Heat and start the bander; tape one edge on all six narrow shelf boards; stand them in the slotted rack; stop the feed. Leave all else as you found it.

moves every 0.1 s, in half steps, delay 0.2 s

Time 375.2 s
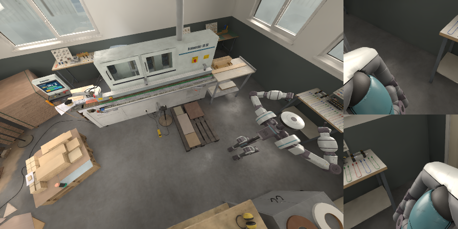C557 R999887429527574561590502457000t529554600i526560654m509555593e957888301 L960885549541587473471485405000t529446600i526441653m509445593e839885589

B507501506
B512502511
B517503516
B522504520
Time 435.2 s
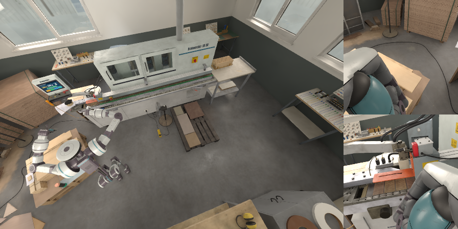C557 R128882520435576504498493600000t530555600i526559653m508555593e275875487 L038886432509586550599487503000t530446600i526441653m509445593e047889301

R458462429521468495500e477486505 L525508396505500503500e511500383
R458462429521468493500e473486506 L523508397505500503500e517492382
R458462429521468493500e473484506 L520508395505498503500e523486372
R458464429521468493500e469484507 L522510395505498503500
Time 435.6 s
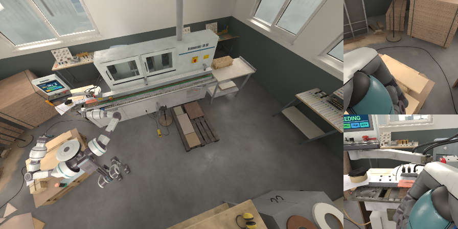C557 R120873505437578503476477594000t530555600i526559653m508555593e270871488 L042887411505584554600491504000t530446600i526441653m509445593e049889276

R456460430521468495500e467486507 L521506397505500505500
R456462430521468495500e467482507 L520506406505500503500
R458462429521468495500 L516506423504500501500
R458462429521466493500 L511506446502500502500
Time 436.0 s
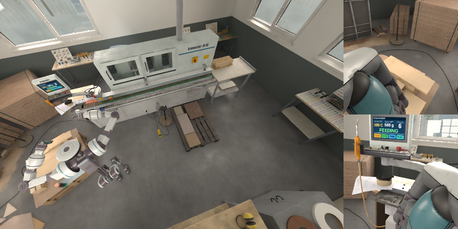C557 R111866490441581501454465581000t530555600i526559653m508555593e263868489 L046889389501582557600495505000t530446600i526441653m509445593e056884250

R456462430521466493500 L504502472
R456462432520468496500e451472502 L502502491
R456462432520468496500e455468502
R458462429521468495500e451468500
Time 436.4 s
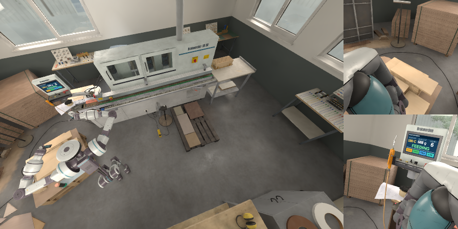C557 R102858475444583501435456562000t530555600i526559653m508555593e253863490 L048890380500581559600496505000t530446600i526441653m509445593e061880239

R458462427521468495500e447470501
R458466427521468493500e442468496
R456460430521468493500e439464495
R456462430521468495500e439466493
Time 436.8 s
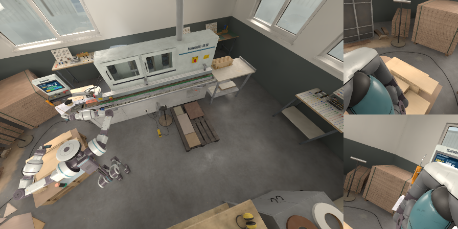C557 R093850461447585501422451538000t530555600i526559653m508555593e242856490 L048890380500581559600496505000t530446600i526441653m509445593e061879240

R458460427521468495500e439466491
R460464427521468495500e438462487
R458462427521468493500e437460485
R458460427521468495500e435460481
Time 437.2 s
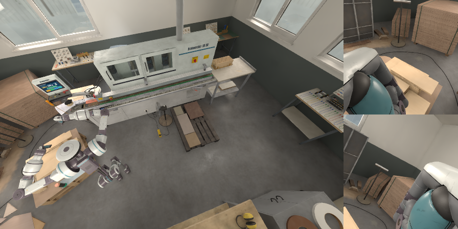C557 R084842446451587504414451511000t530555600i526559653m508555593e229848488 L048890380500581559600496505000t530446600i526441653m509445593e061879240

R458462427521468495500
R458462431521468495500
R464468440517472494500
R474476455513480495500
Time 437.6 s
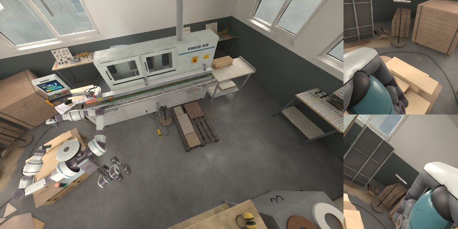C557 R076834431453588507412455484000t530555600i526559653m508555593e215840484 L048890380500581559600496505000t530446600i526441653m509445593e061879240

R486486474506488499500
hold
R500500502
hold
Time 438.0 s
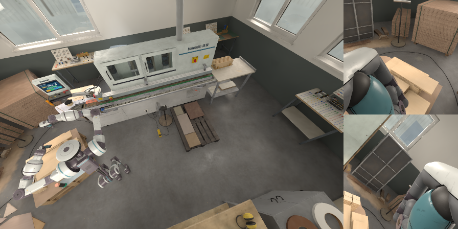C557 R071830423455589508414459469000t530555600i526559653m508555593e208838481 L048890380501581559600496505000t530446600i526441653m509445593e061879240

hold
B504500499
B511500497
B521500495
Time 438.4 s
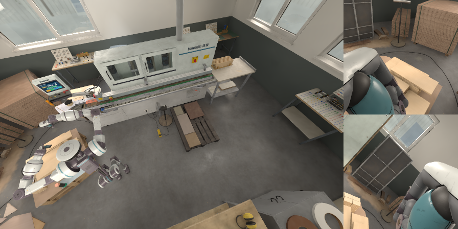C557 R071830423454589507414458469000t530555600i526559653m508555593e208838482 L048890380501581559600496505000t530446600i526441653m509445593e061879240

B530500494
B538500492
L495504505 B545500490
B552500488
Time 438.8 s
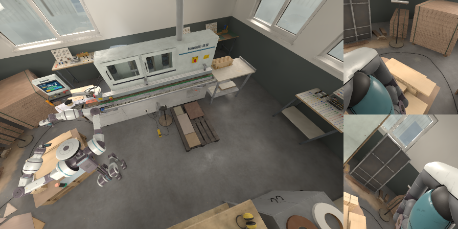C557 R066830432454589508414458470000t530555600i526559653m508555593e203838490 L043889389501581559600496503000t530446600i526441653m509445593e052879251

B557500487
B562500486
B567500485
B571500484
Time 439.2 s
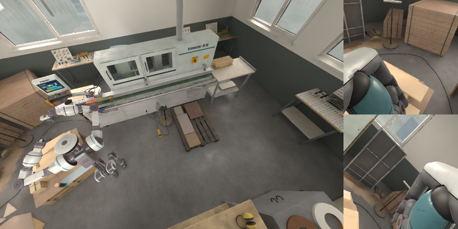C557 R055830453455589510413458473000t530555600i526559653m508555593e193838507 L031889411503581559600496500000t530446600i526441653m509445593e034879274

B573500484
B574500484
B574500484
B573500483
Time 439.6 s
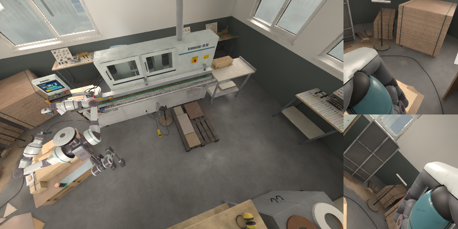C557 R041830483455589512412458477000t530555600i526559653m508555593e182838530 L015890441506581558600496495000t530446600i526441653m509445593e011879305

B571500484
B569500484
B565500486
B560500487
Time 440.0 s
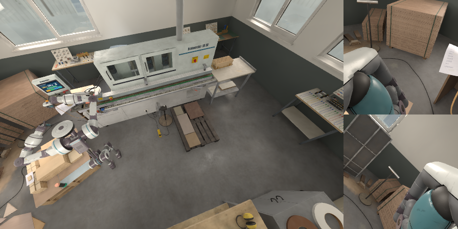C557 R028830513456589514411458481000t530555600i526559653m508555593e171838554 L000890473509581558599496491000t530446600i526441653m509445593e000879336

B554500488
B547500489
B540500491
B532500493
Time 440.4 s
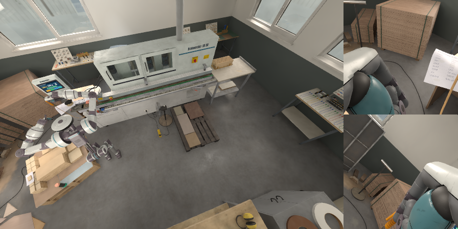C557 R019830538456589515410459485000t530555600i526559653m508555593e164838572 L000890499511581557599496487000t530446600i526441653m509445593e000879361

B524500494
B515500496
B507500498
hold
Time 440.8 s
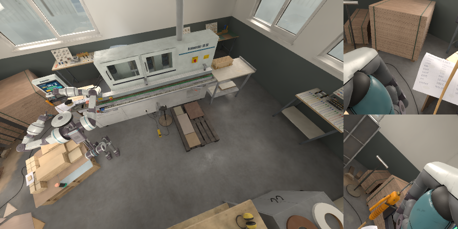C557 R015830551457589516410459487000t530555600i526559653m508555593e161838581 L000890513512581557599496485000t530446600i526441653m509445593e000879373

hold
hold
hold
hold
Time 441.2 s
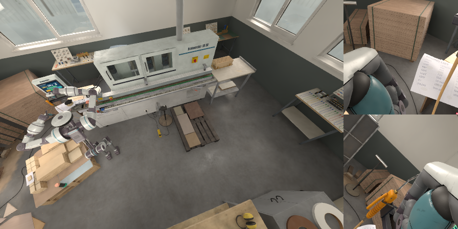C557 R015830551457589516410458487000t530555600i526559653m508555593e161838581 L000890513512581558599496485000t530446600i526441653m509445593e000879373

R485504524
R469506546
R453512567
R444514582e461514498
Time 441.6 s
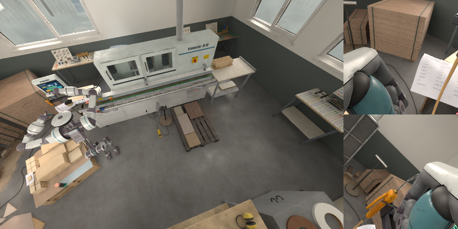C557 R013830555457589516410458487000t530555600i526559653m508555593e159839581 L000890514512581557599496485000t530446600i526441653m509445593e000879374

R438516589e452514496
R433516586e447512493
R424520572
R414524558502502502500
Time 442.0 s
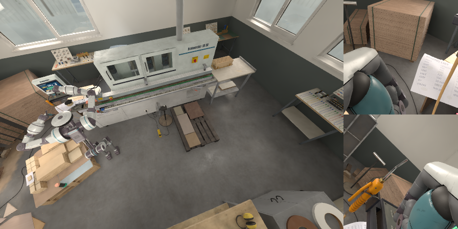C557 R002833571457589516410459487000t530555600i526559653m508555593e149843581 L000890514512581557599496485000t530446600i526441653m509445593e000879374

R404532537
R396534521
R396534510e409508467
R403532507e412502464
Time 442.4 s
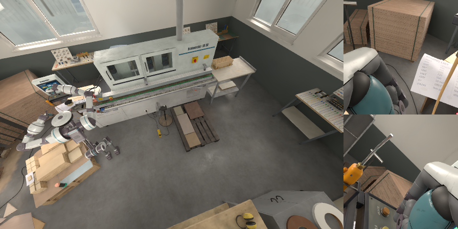C557 R000839582457589516410459487000t530555600i526559653m508555593e131846576 L000890514512581557599496485000t530446600i526441653m509445593e000879374

R423524504
R443520502
R469526501
R490536500
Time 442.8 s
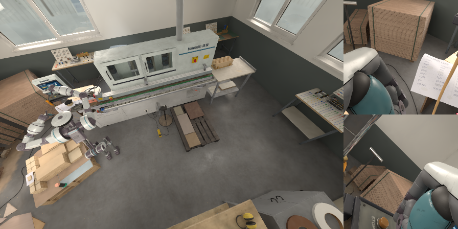C557 R000845584457589516410459487000t530555600i526559653m508555593e116847569 L000890514512581557599496485000t530446600i526441653m509445593e000879374

R500538502
R502532502
R500524498
R500508498
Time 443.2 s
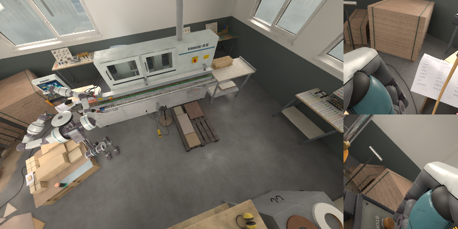C557 R000852584457589517410459487000t530555600i526559654m508555593e116851570 L000890514512581557599496485000t530446600i526441653m509445593e000879374

R498486498
R498462498e490468490
R498444498
R506438499
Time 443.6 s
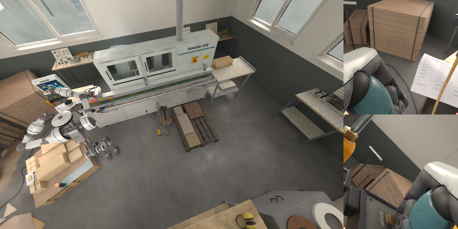C557 R000851584457588517410458487000t530555600i526560654m508555593e116850570 L000890514512581557599496485000t530446600i526441653m509445593e000880374

R526452496
R553472497
R579480497
R597478495e589490540
